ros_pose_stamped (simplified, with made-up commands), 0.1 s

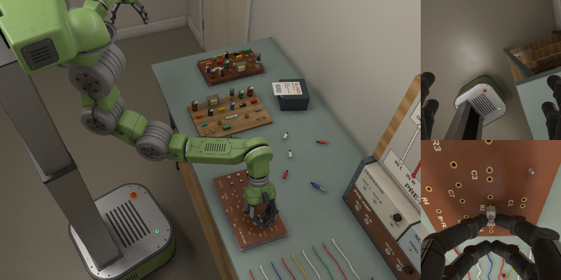R 338 -609 59, -11 -37 -92, 96 -28 0, 6, tips 18 -10 147, 18 12 147, -18 7 146, -18 -6 146. L 441 447 191, 0 0 -100, 80 -60 0, 126, tips 18 74 147, 18 -74 147, -18 -74 147, -18 74 147. Base. Camera -102 -962 1124, 36 52 -77, 82 -58 -1
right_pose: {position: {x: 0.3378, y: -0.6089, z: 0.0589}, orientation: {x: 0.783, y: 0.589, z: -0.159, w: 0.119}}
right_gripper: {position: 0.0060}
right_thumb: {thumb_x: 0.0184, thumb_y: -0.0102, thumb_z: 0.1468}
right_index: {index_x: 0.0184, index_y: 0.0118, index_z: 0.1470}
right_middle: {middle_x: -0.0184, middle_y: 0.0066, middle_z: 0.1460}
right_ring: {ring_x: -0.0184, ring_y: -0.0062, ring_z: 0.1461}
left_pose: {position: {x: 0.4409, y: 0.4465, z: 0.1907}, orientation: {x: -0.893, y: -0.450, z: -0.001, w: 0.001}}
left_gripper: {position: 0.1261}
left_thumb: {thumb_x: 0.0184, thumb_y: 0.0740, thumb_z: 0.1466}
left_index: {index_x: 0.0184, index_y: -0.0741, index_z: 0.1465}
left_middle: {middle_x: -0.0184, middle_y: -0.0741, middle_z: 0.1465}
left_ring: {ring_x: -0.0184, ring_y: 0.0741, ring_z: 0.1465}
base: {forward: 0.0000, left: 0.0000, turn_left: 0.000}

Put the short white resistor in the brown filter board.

right_pose: {position: {x: 0.3377, y: -0.6089, z: 0.0495}, orientation: {x: 0.783, y: 0.589, z: -0.159, w: 0.119}}
right_gripper: {position: 0.0000}
right_thumb: {thumb_x: 0.0184, thumb_y: -0.0057, thumb_z: 0.1449}
right_index: {index_x: 0.0184, index_y: 0.0055, index_z: 0.1448}
right_middle: {middle_x: -0.0184, middle_y: 0.0031, middle_z: 0.1447}
right_ring: {ring_x: -0.0184, ring_y: -0.0028, ring_z: 0.1447}
left_pose: {position: {x: 0.4409, y: 0.4466, z: 0.1907}, orientation: {x: -0.893, y: -0.450, z: -0.001, w: 0.001}}
base: {forward: 0.0001, left: 0.0000, turn_left: 0.000}
